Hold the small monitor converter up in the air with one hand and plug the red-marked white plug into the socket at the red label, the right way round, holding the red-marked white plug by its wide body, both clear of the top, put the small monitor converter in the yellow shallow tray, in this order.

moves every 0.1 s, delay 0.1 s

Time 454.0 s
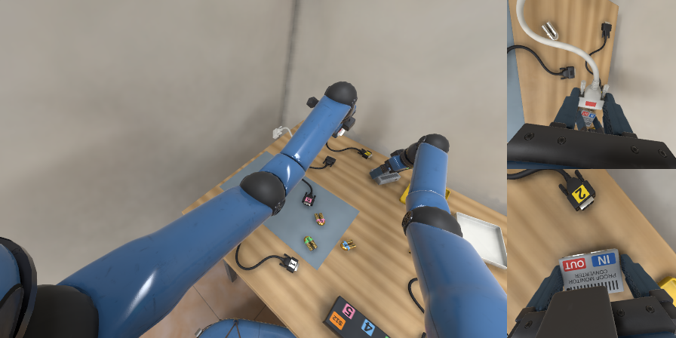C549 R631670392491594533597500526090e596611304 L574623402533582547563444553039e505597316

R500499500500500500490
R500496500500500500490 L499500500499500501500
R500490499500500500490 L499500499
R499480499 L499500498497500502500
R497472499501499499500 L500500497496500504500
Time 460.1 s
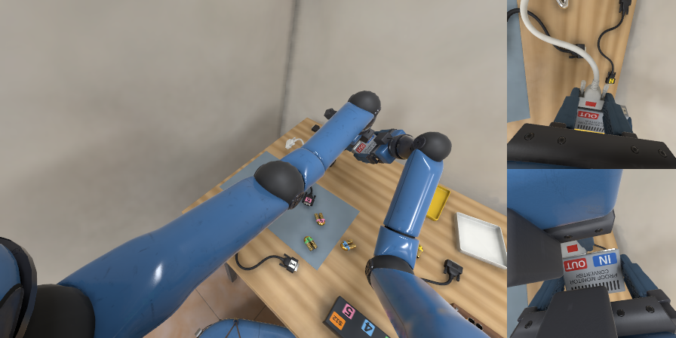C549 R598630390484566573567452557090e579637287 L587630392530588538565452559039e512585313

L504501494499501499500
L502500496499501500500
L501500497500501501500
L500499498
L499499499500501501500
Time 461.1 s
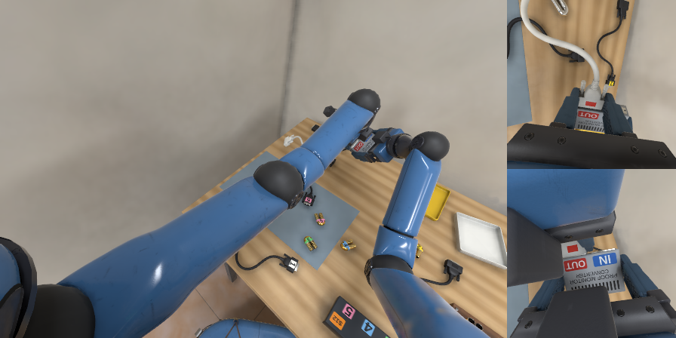C549 R596630391482565574567453557090e579637287 L585629393528588539567453557039e512586313

hold
hold
hold
L500499500
L501500499500500500510
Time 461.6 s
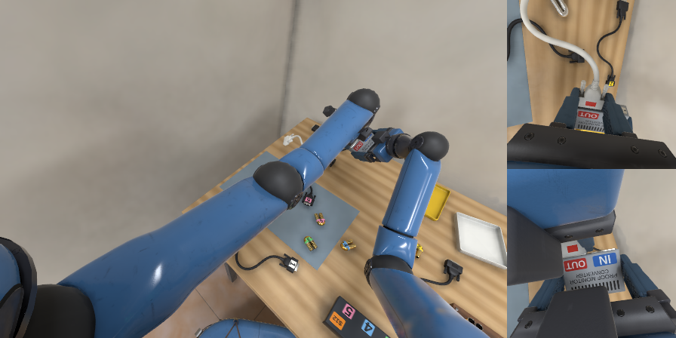C549 R595630391482564574567453557090e579637287 L584629393528588539567453557039e512586313

hold
hold
hold
hold
hold
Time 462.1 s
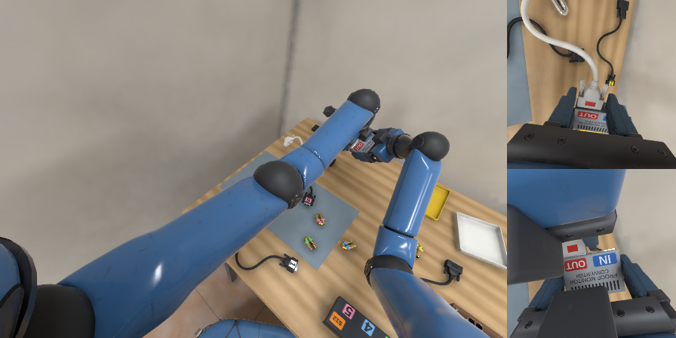C549 R596630390482565574567453557090e579637287 L585629393528588539567453557049e512586313

L500498498
L499492495
L496485491
L494476487
L493471483
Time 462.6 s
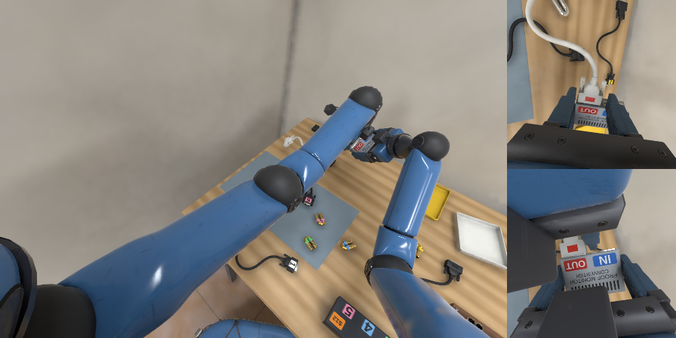C549 R596630390482565574567453557090e579637287 L584625391528588540567453557049e512589312

L493474485
R501499499 L495480489500500500507
R506498497500500500500 L498486494
R513497494499500499500 L499489498500500501519
R523495490497501499500 L500487500
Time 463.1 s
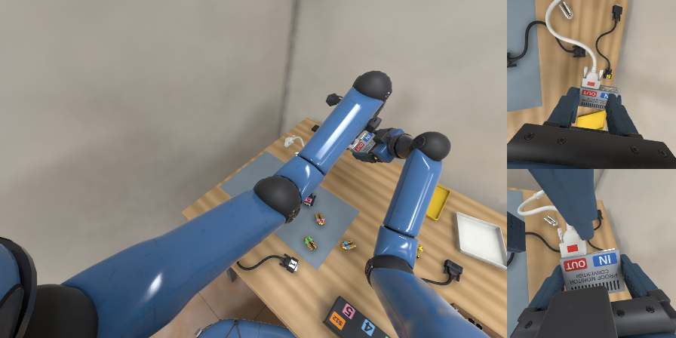C549 R597630390483565574567453557090e580637287 L581613385528587540567453557049e512594311

R533494486496501498500 L500486500500500500523
R541493483495501497500 L500487499
R547492480494502497500 L500489499
R549491479494502497500
R549492479494502496500
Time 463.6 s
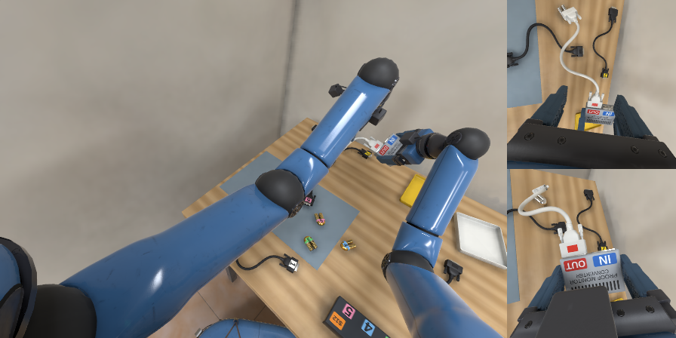C549 R616627382487572568566455560090e589632288 L581607385528588540567453557076e513590311

R549492480494502496500 L499499500
R549491480494502496500
R549491479494502496500
R547493479494502497500
R541499482494502499500
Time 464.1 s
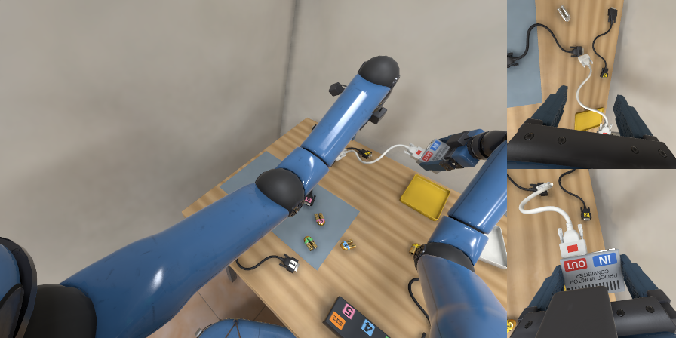C549 R644623371495580559565457563090e603623288 L581606385528588540567453557076e513589311

R533507485493502500500
R521519489492501502500
R511529493492500504500
R504538496491500506500
R500541497491500508500
